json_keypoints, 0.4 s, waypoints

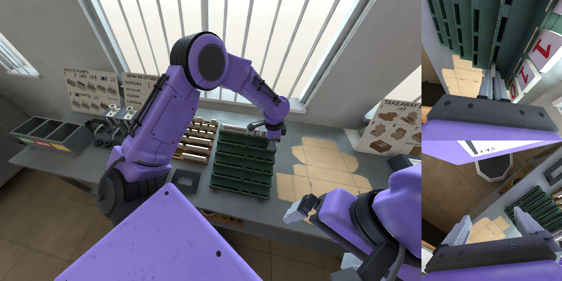R 258 -75 381, 0 0 -100, 0 100 0, 94. L 583 112 179, 14 -24 -96, 86 51 0, 7. Base. Head 43 51. Camera 106 52 694, 46 43 -78, 68 -73 0
{"right": {"points": [258.1, -75.5, 500.9, 258.0, -132.4, 380.9, 258.0, -18.4, 381.0]}, "left": {"points": [566.1, 140.7, 294.2, 594.6, 119.3, 178.8, 571.5, 105.7, 178.7]}, "base": [0.0, 0.0, 0.000], "head": [0.753, 0.892]}

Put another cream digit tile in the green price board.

{"right": {"points": [257.9, -75.4, 501.0, 257.7, -132.2, 381.0, 257.8, -18.2, 381.1]}, "left": {"points": [566.0, 140.6, 292.9, 601.1, 123.0, 177.6, 565.1, 101.8, 177.4]}}
